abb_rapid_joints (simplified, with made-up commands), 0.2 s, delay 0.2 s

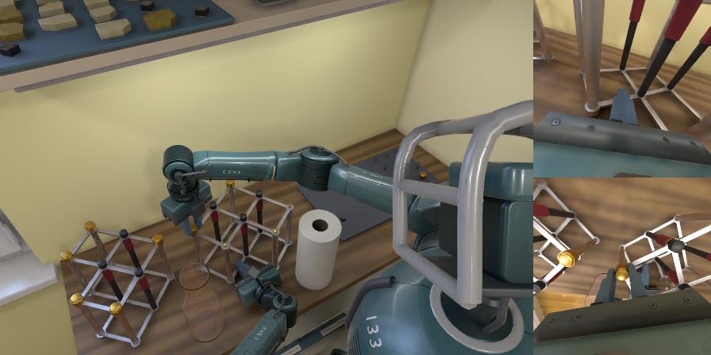R joints 80 12 -68 57 -109 101 50, 587 -93 186, 0 0 -100, -16 -99 0, 23. L joints 54 1 -107 78 -26 -62 -74, 494 -144 26, 88 -39 -29, -40 -92 0, 0. Torso joints 327. Base. Camera 123 308 906, 38 -62 -69, -85 -52 -1
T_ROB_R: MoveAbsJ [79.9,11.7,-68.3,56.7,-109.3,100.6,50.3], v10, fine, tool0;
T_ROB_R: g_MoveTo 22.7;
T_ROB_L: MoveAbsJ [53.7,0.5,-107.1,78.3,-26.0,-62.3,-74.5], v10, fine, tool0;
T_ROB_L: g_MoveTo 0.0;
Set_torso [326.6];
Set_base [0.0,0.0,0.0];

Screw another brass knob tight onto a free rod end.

T_ROB_R: MoveAbsJ [77.5,10.5,-62.7,56.0,-114.6,103.0,102.2], v150, fine, tool0;
T_ROB_R: g_MoveTo 13.9;
T_ROB_L: MoveAbsJ [53.5,0.5,-107.2,77.9,-24.6,-61.7,-75.0], v40, fine, tool0;
Set_torso [325.2];
